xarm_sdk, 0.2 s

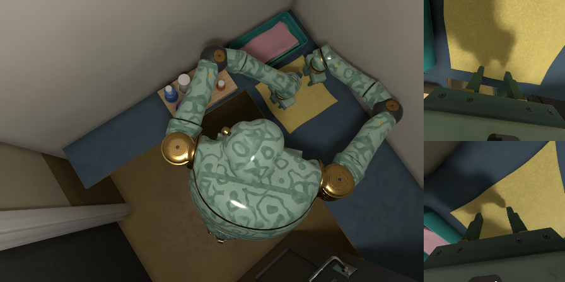R 528 -176 38, 0 0 -100, -89 -45 0, 53. L 397 -67 46, 1 0 -100, -69 -72 -1, 45. Base. Camera -47 118 1472, 15 3 -99, 22 -98 1
right.set_servo_cartesian([528.1, -176.4, 37.7, -179.9, 0.1, -63.4])
right.set_gripper_position(408)
left.set_servo_cartesian([397.5, -67.2, 45.6, -179.6, -0.1, -43.9])
left.set_gripper_position(344)
base.move(0.0, 0.0, 0.0)

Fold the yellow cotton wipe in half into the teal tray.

right.set_servo_cartesian([526.7, -186.2, 33.2, -179.9, 0.2, -55.4])
right.set_gripper_position(369)
left.set_servo_cartesian([399.0, -73.0, 38.7, -179.6, -0.1, -43.8])
